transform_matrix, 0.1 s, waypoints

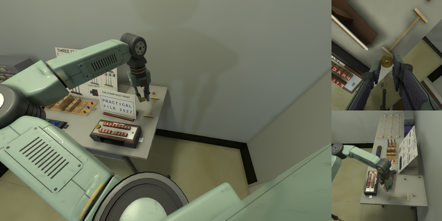R 681 -109 934, 1 0 -100, 10 -99 0, 23. Base. Camera 228 -32 1337, 61 -27 -75, -41 -91 0
matrix: 0.995 0.102 0.010 0.681 0.102 -0.995 0.001 -0.109 0.010 0.000 -1.000 0.934; gripper: 0.023
base: 0.000 0.000 0.000

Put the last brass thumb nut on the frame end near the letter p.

matrix: 0.931 0.364 -0.001 0.648 0.364 -0.931 -0.002 -0.087 -0.002 0.001 -1.000 0.938; gripper: 0.000
base: 0.000 0.000 -0.001
